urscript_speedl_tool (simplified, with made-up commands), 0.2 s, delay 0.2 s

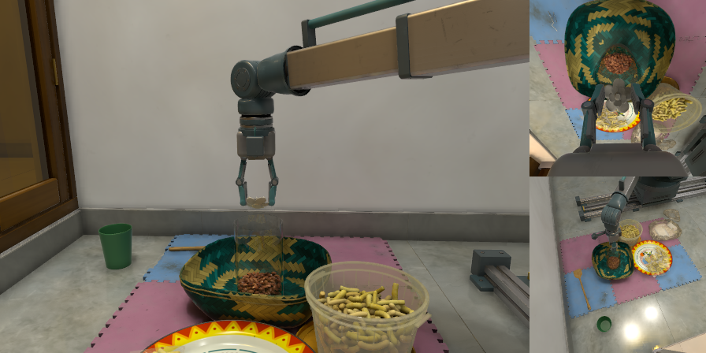R -17 222 772, 0 100 0, 100 0 -6, 42. Camera 450, 0 23 97, 100 1 0

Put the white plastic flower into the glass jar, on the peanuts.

speedl(in_tool([0.000, 0.000, 0.080, 0.00, 0.00, 0.00]), a=5)
rq_move(148)
